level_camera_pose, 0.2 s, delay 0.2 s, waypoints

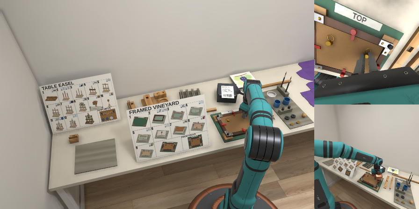R 447 1186 1069, 0 100 0, 68 0 73, 12. Base. Camera 2008, -5 70 71, 100 6 0
R612796517500600500568500573012 B500500500

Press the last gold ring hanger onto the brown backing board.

R612797517500600500568500573028
